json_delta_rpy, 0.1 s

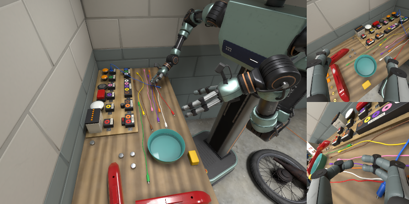R 368 -395 65, 84 27 -48, -8 -80 -60, 16, tips 0 -17 129, 12 16 131, -12 16 130. L 499 115 365, 56 -56 -61, -79 -57 -22, 126, tips 0 75 145, 12 -74 147, -12 -74 147. Base. Camera 810 386 710, -37 -64 -67, -88 48 2

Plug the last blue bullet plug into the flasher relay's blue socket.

{"right": {"position": {"x": 0.4, "y": 3.0, "z": -4.1}, "rotation": {"roll": 0.6, "pitch": 2.5, "yaw": 1.4}}}
